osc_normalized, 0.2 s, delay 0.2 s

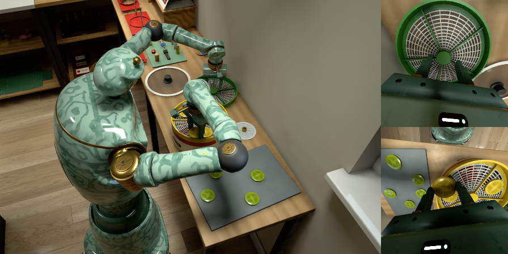R 363 -62 168, 0 1 -100, -31 95 1, 54. L 580 275 58, 0 -1 -100, -93 38 0, 54. Base. Camera 78 -827 1107, 22 63 -75, 94 -33 0

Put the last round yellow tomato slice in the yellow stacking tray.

[-0.038, 0.139, -0.024, 0.000, -0.002, 0.013, 0.02, 0.000, 0.000, 0.000, 0.000, 0.000, 0.000, 0.01, 0.000, 0.000, 0.000]
